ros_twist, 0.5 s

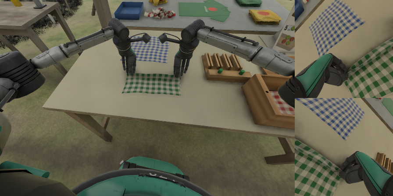R 580 -37 31, -41 -3 -91, 91 7 -41, 3, tips 15 38 124, 21 55 125, 4 56 125, -13 55 122, -28 58 109. L 556 196 31, -42 -3 -91, -91 -7 42, 3, tips 15 -38 124, 21 -56 125, 4 -56 125, -13 -56 122, -28 -57 109. Base. Head 11 49. Camera 133 16 453, 54 13 -83, 20 -98 -3

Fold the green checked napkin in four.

right_twist: {linear: {x: -0.001, y: 0.000, z: 0.003}, angular: {x: 0.01, y: -0.06, z: 0.00}}
right_gripper: {position: 0.021}
right_thumb: {thumb_x: 0.000, thumb_y: -0.007, thumb_z: 0.001}
right_index: {index_x: 0.000, index_y: 0.007, index_z: 0.000}
right_middle: {middle_x: 0.000, middle_y: 0.008, middle_z: 0.000}
right_ring: {ring_x: 0.000, ring_y: 0.010, ring_z: 0.000}
right_little: {little_x: 0.000, little_y: 0.011, little_z: 0.000}
left_twist: {linear: {x: 0.000, y: 0.000, z: 0.003}, angular: {x: -0.01, y: -0.05, z: -0.02}}
left_gripper: {position: 0.019}
left_thumb: {thumb_x: -0.001, thumb_y: 0.003, thumb_z: 0.001}
left_index: {index_x: 0.000, index_y: 0.000, index_z: -0.001}
left_middle: {middle_x: 0.000, middle_y: -0.002, middle_z: 0.000}
left_ring: {ring_x: 0.000, ring_y: -0.004, ring_z: 0.000}
left_little: {little_x: -0.001, little_y: -0.007, little_z: 0.000}
cmd_vel: {linear: {x: 0.000, y: 0.000}, angular: {z: 0.000}}
head: {pan: 0.00, tilt: 0.00}
